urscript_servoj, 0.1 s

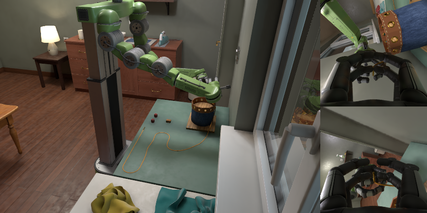R joints 3 58 10 8 112 -112 91, 672 14 1014, -4 97 -24, 37 -21 -91, 14, tips 18 -15 130, 18 15 130, -18 15 130, -18 -15 130. L joints 4 6 29 56 116 -89 -81, 617 -7 993, 34 -94 1, 30 10 -95, 0, tips 18 5 131, 18 -5 131, -18 -8 131, -18 8 131. Torso joints 716. Base. Camera 802 -1394 1638, -29 82 -49, 94 33 0
servoj([0.0545, 1.0071, 0.1829, 0.1381, 1.9551, -1.9551, 1.5808]) # right
rq_move(227) # right
set_thumb([0.018, -0.015, 0.130]) # right
set_index([0.018, 0.015, 0.130]) # right
set_middle([-0.018, 0.015, 0.130]) # right
set_ring([-0.018, -0.015, 0.130]) # right
servoj([0.0705, 0.1086, 0.5093, 0.9842, 2.0280, -1.5464, -1.4125]) # left
rq_move(255) # left
set_thumb([0.018, 0.005, 0.131]) # left
set_index([0.018, -0.005, 0.131]) # left
set_middle([-0.018, -0.008, 0.131]) # left
set_ring([-0.018, 0.008, 0.131]) # left
set_torso([0.716])
set_base([0.000, 0.000, 0.0000])

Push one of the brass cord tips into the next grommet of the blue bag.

servoj([0.0691, 1.0660, 0.1089, 0.1880, 1.9492, -1.9869, 1.5868]) # right
set_index([0.018, 0.014, 0.130]) # right
set_ring([-0.018, -0.014, 0.130]) # right
servoj([0.0665, 0.0652, 0.5316, 1.0326, 2.0248, -1.5357, -1.4211]) # left
rq_move(254) # left
set_thumb([0.019, -0.015, 0.114]) # left
set_index([0.018, 0.025, 0.105]) # left
set_middle([-0.018, 0.020, 0.107]) # left
set_ring([-0.018, -0.021, 0.107]) # left
set_torso([0.712])
set_base([0.000, 0.000, 0.0004])
